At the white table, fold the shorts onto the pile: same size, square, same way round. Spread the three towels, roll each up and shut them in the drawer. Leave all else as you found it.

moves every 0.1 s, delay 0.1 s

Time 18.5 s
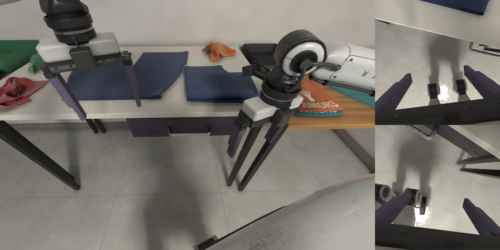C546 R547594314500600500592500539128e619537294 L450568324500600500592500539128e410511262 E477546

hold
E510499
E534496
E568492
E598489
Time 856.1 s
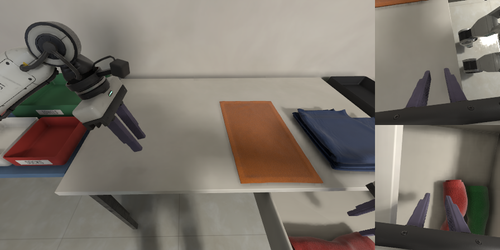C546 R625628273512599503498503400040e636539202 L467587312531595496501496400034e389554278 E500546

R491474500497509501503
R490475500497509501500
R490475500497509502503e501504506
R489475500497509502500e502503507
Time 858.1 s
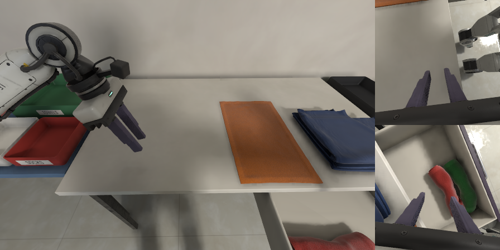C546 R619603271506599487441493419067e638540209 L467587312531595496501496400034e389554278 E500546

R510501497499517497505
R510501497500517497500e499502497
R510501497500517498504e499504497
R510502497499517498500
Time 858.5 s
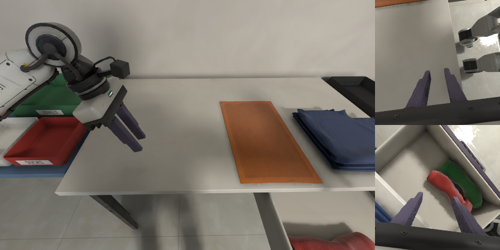C546 R624603270505599484420495440076e637540207 L467587312531595496501496400034e389554278 E500546

R510502497499517498505
R510501497499517497500
R510501496499517497505
R510502496499517498500
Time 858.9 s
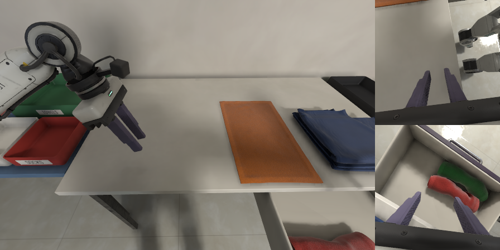C546 R628604268504598481407497463086e637540207 L467587312531595496501496400034e389554278 E500546

R509503497499518498504
R509502497499517498500
R509502497499517498500
R509502496500517499500
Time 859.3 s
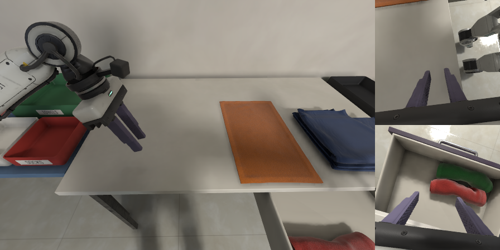C546 R632605267502598479401499485090e637539207 L467587312531595496501496400034e389554278 E500546

R509503497500517499504e498505496
R509503497499517500500e500503497
R509503497500517500500e499501497
R508504496499517500500
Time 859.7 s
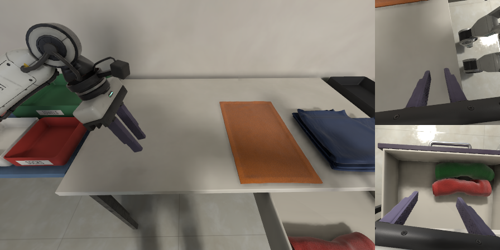C546 R636606266497598478401499511094e637540205 L467587312531595496501496400034e389554278 E500546

R508503496500517500504
R509504496500517500500
R509505497500518500500
R508505497499517500500
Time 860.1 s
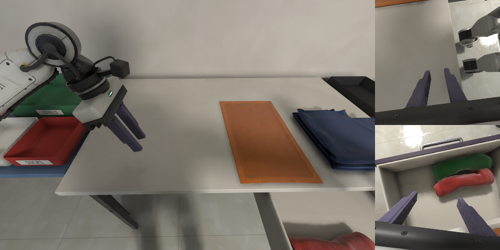C546 R639608264491598480407499537098e636541203 L467587312531595496501496400034e389554278 E500546

R508505496499517500504
R508506496500517500500
R508506496500517500500e498503494
R508506496500517500500e498504494
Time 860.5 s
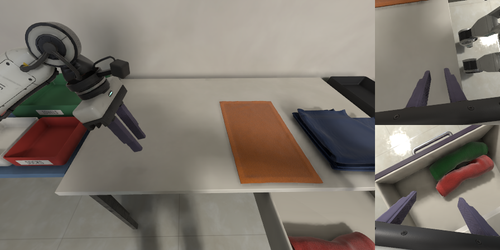C546 R643610263486597482420499560102e636540202 L467587312531595496501496400034e389554278 E500546

R509506497500517500503e499503497
R508506497499517500500
R508506496499518500500
R508507496500518500500
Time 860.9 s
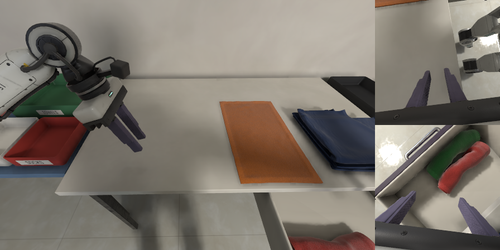C546 R647613261481597485438500579105e635542200 L467587312531595496501496400034e389554278 E500546

R508507496500517500504
R507507496500517500500
R507507496500517500500
R506506496499513500500
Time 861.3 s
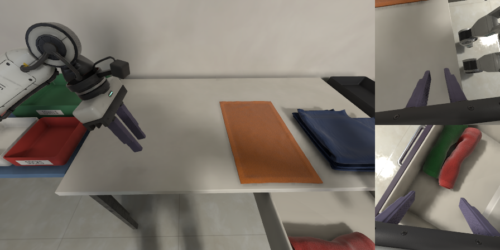C546 R650616259477597492464500593109e634541197 L467587312531595496501496400034e389554278 E500546

R504504498500509500500e499505498
R502502499500505500500e499505498
hold
hold
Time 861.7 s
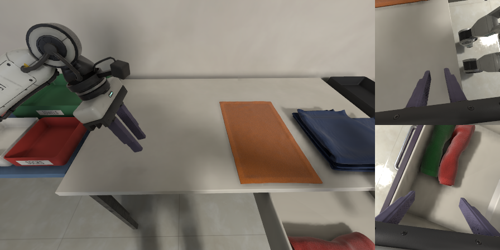C546 R651618258476597493473500596109e634543196 L467587312531595496501496400034e389554278 E500546

hold
R497488504500501500496 L506500499501502500500
R494475508500502499487 L513500498502505500495
R490465513500502499500 L518500497502508501500
R487460515500503499490 L522501497501510501492
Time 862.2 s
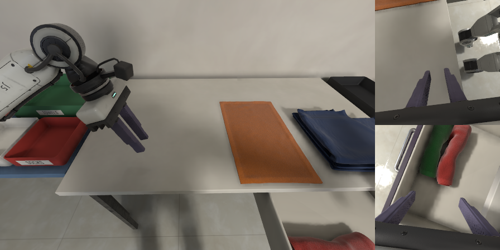C546 R650613260477597494474500597097e634542196 L470587312531595496498497400034e390554279 E500546

R485460517500503500500 L524501496501510500500
R483465517500503500492 L524501495502510500500
R481474519500503500500 L523501495502510500500
R479482520500503500495 L523501495502510500496
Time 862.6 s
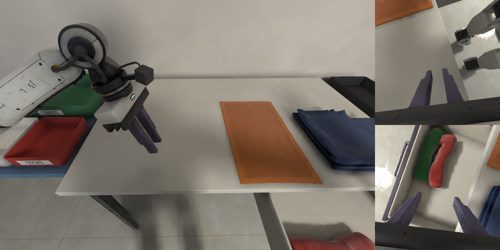C546 R644596267478597495479500598079e635541200 L480588310529596494483499402026e398554285 E500546

R476487521500503500500 L524501495501509501500
R473491522501503499494 L525501494501509501500
R470493524 L525502493500509500500e519494511
R467493525500502500495 L524502492500509500497e517489510
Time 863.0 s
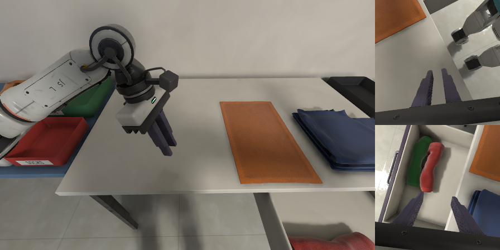C546 R634590276479598496483500599068e637539206 L490588308527596492468500405022e407554290 E500546

R465493525500503500500 L524503492501509500500e518491509
R463495526500503500495 L525503492501509500500
R462496526500502500500 L525503492500509501500
R462497527501502499495 L524503492500509501496
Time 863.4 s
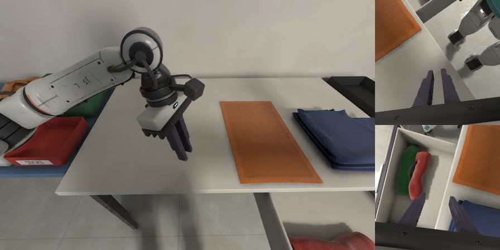C546 R616586288480598497487501599058e639538220 L502589304524596488454501411019e419550296 E500546

R462497527501502499500 L523504492501509500500
R463498527500502500497 L523504492501509500500
R465499527500502500500 L523504493501508500500
R467500527501502500500 L522504493502507500500
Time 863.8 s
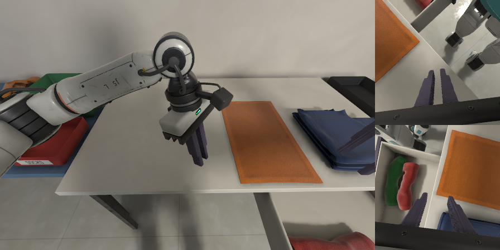C546 R602585299481598498490500599050e638536231 L511591301521597486444500417015e427550298 E500546

R467501527501502499500 L521505492503506499500
R468503527501502499497 L521505493504505499497
R468505527 L521505494504505499500
R469507527501501500500 L521506493504505498500
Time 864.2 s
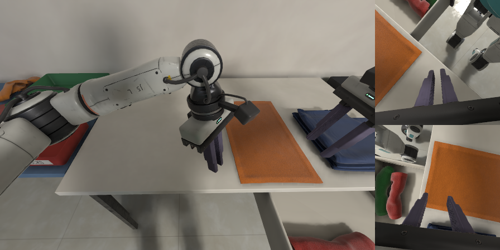C546 R587586310483599499493500600047e635535247 L521593297520597488436504423015e435550299 E500546

R469509528501502499500e484497534 L520507493505505498500
R469509528501502499497 L519507493505505498500
R470510528 L519507493504505499500
R470512528501501499500 L519508494504505499500
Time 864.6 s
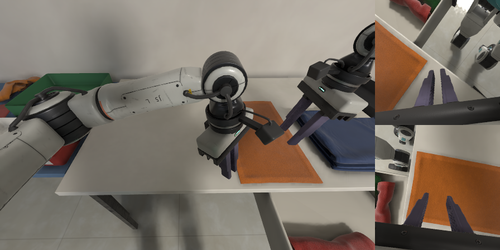C546 R574589322484599500495500600044e628535262 L529596294522597493430510429015e442550299 E500546

R470514529 L520508494504505499500
R470515529501502499497 L519508493504505499500
R470516528 L518509493504505498500
R472516527501501499500 L517509494504505498500
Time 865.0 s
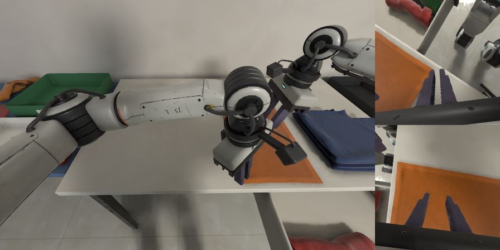C546 R559596336486599500497499600041e614537279 L539600291523597497425516436012e451551298 E500546

R477513523 L513507496504504499503
R484510517501501500500 L510505496503503499500
R492506509 L505503498
hold
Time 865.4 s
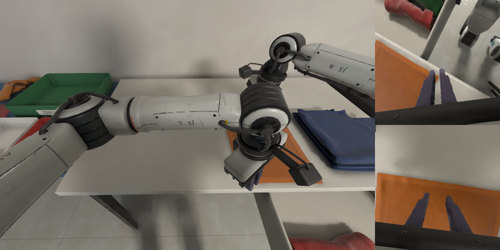C546 R550602345486599501498499600041e606538286 L544603289524597501422520441012e455551297 E500546

R500500500501500500500 L500500500500500500503
L500500500500500500495
hold
hold
